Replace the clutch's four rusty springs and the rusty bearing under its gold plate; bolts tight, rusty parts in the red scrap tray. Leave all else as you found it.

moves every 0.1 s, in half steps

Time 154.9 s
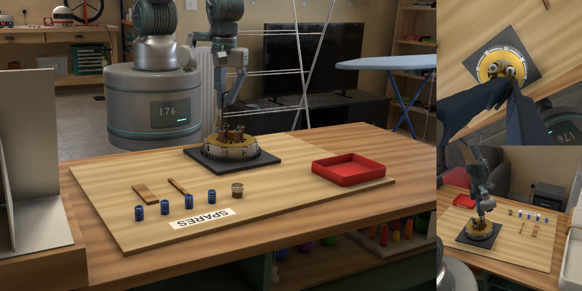C518 R503566529500600500412500547003e473425580

R511498494500612500500
R509498492500612497500
R506498492500610497500
R503498490500610500500
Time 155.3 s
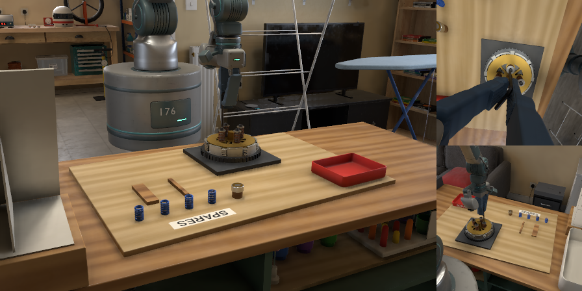C518 R505565528500600500477500597003e474425579

R500498490500612500500
R496498490500612498500
R494496491500610498500
R492496490500610500500
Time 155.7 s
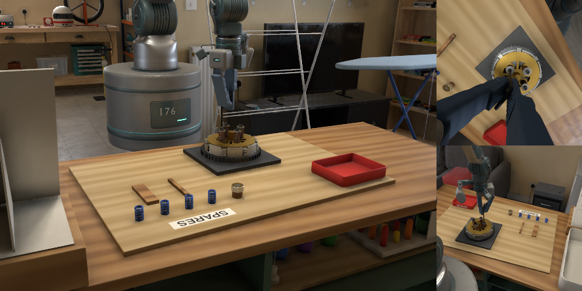C518 R505565525500600500557500582003e474426577

R492498491500610500500
R490498493499612499500
R488498497498612499500
R485498499500612500500
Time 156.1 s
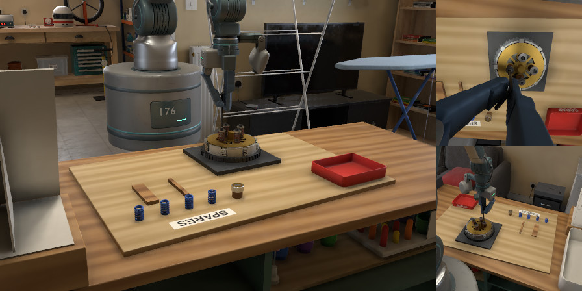C518 R503566523500600500599500512003e474427576

R486498500500612500500
R488498503500610500500
R490496507499610498500
R490496510499610498500
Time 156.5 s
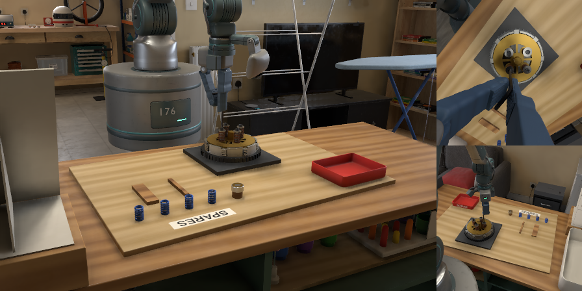C518 R500566524500600500575500434003e472426576

R489498512500610500500
R492498514500612500500
R496498514500610500500
R497498512500590500500
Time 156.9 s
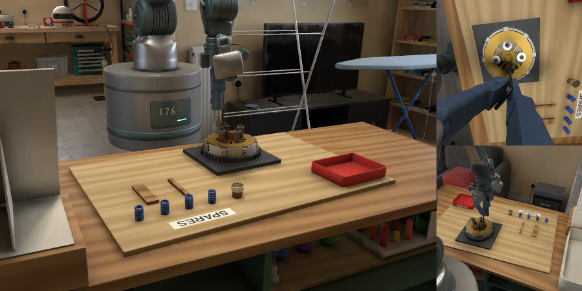C518 R499565526500600500501500400003e471425578

R498498508500564500500
R499498506500534500500
hold
R501496502500502500500
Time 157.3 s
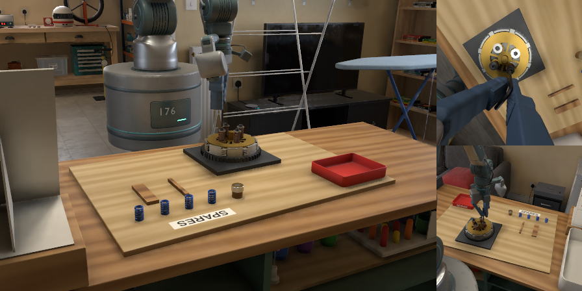C518 R498566527500600500471501404003e471425578

R500496500
hold
hold
R498500501
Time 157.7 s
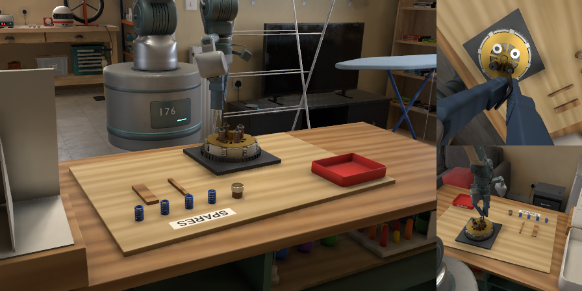C518 R498565527500600501471501404003e471425578

R498504501
R498508501
R499510502
R499506502
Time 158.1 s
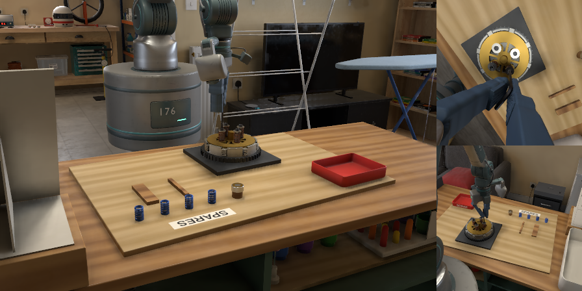C518 R498567527500600501471501404003e472426577

hold
hold
R497500503494500493500
R495500506490500488540
R495500504493500490540
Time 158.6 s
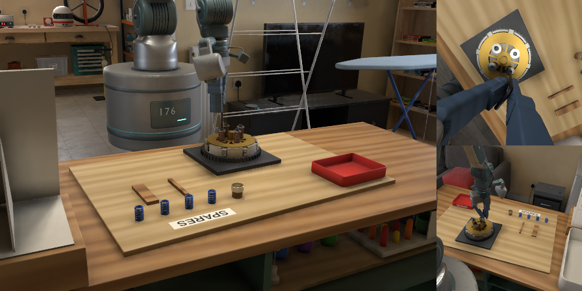C518 R498568527505600497471499404003e470425578

R497498503497500497540
R499498502498500501531
R501496502
hold
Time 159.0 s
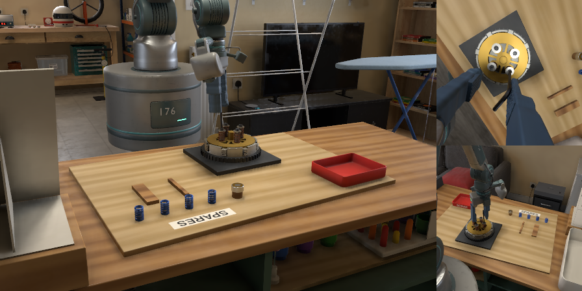C518 R498568527506600495471497404048e470424579

R498498501500500500484
R495498497500504500500
R493496496500508500500
R487494500501514498500
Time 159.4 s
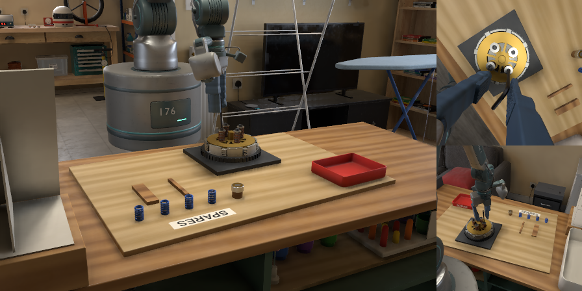C518 R497568527506600495468497405032e469424578

R487494504501518497500
R491496503500512500500
R497498503
hold
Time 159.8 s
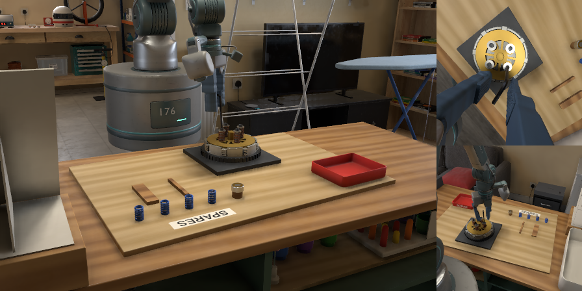C518 R495567527506600495460498408032e468424579

hold
R504498505500510500500
R511498506499518498500
R514498507501520497500
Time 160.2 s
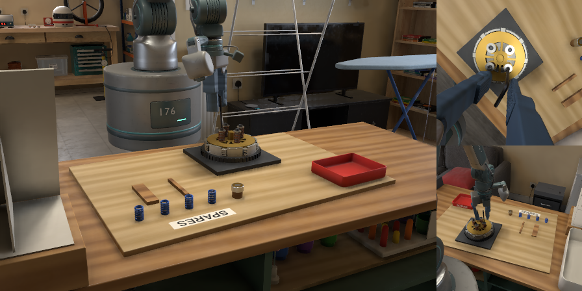C518 R496567527506600495454498411032e469424579

R513498507501518497500
hold
hold
R499496503500500500500
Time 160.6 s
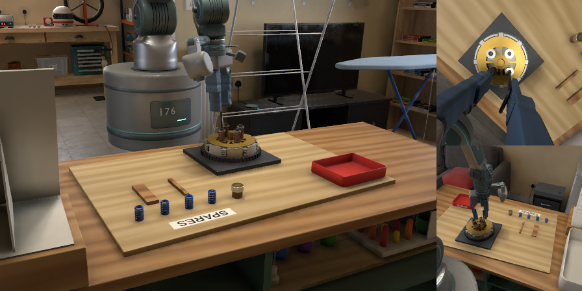C518 R498567528507600495447499415032e470424579

R499498503500500500468
hold
R498498501
hold
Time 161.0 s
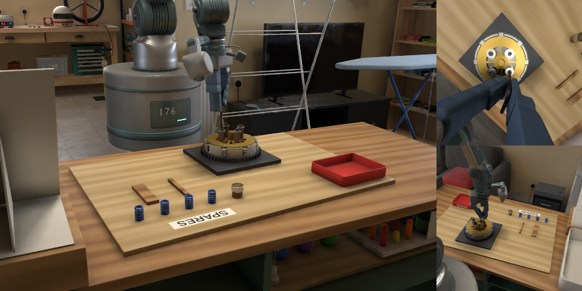C518 R498567528507600495447499415004e470424579

hold
hold
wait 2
R502498499505500509500
R505496497509500515500
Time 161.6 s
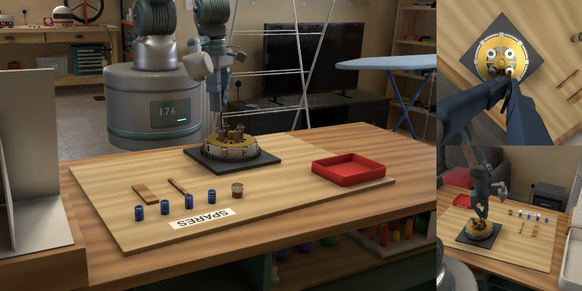C518 R498567528505600497447500415004e470424579

R505498497507500512500
hold
hold
R499498498499472498500
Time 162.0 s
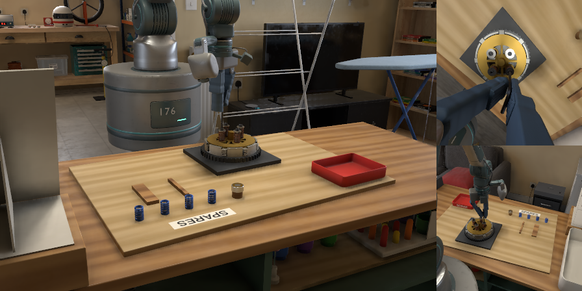C518 R499567528500600500447500415004e472426577

R499498494499438498500
R500498491500412500500
R501498491498398501500
R503498491498390498500
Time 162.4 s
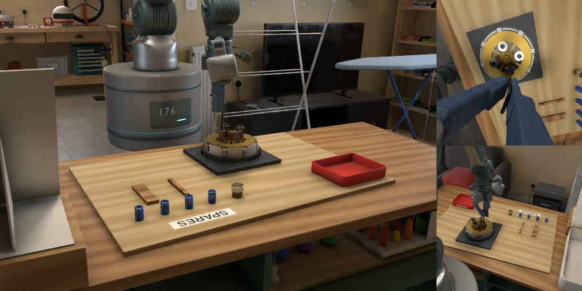C518 R499567526499600501505501400004e473426576

R504498492498388498500
R508498494498388499500
R510498494500388500500
R511498496500388500500
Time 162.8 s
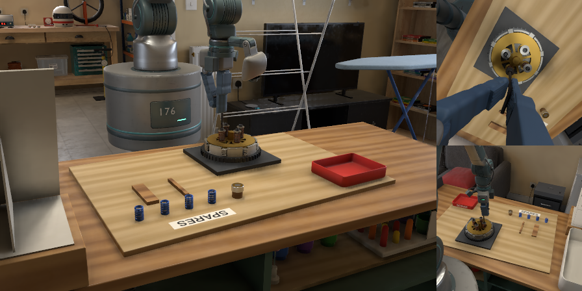C518 R500567524499600500578501438004e473427576

R510498500500388497500
R511498504499386498500
R512498505500386498500
R510498508500388500500
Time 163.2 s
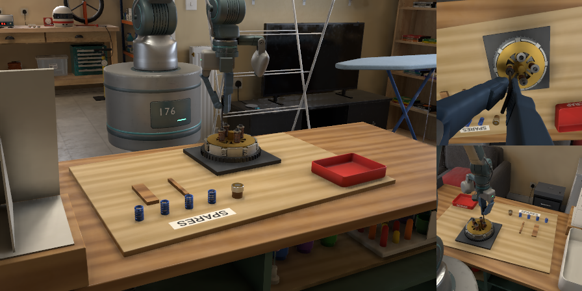C518 R503567524499600499598501519004e474427576

R509498508502390500500
R507498509503388499500
R504498512501386498500
R502498514500386500500
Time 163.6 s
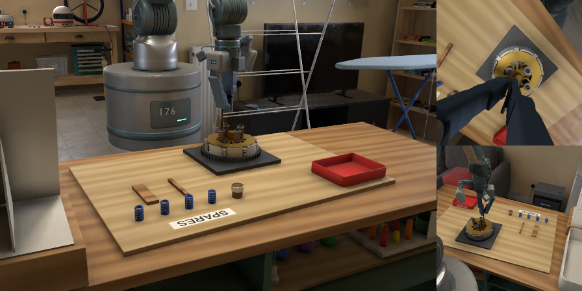C518 R504567526500600500551500586004e475427577

R501498513501388502500
R498498513501388502500
R495498513502388500500
R493498511502388500500
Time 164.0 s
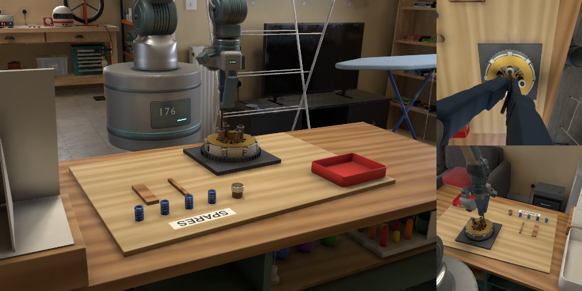C518 R504567528500600500469500595004e475426578

R491498509501388503500
R490498508499386502500
R489498506499386501500
R488498504500388500500
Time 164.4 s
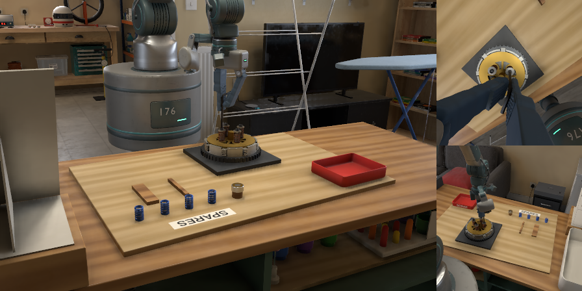C518 R502567529500600500408500538004e474425579

R487498501501392502500
R490498500498410502500
R494498500498436502500
R496492499
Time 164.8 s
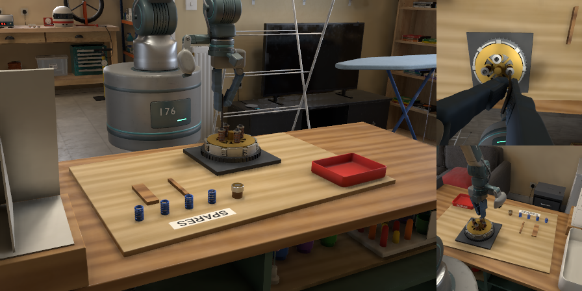C518 R500567529500600500404500473004e473425579

R499486502500510500500
R503484503500554500500
R507492504498588499500
R510498501500604498500
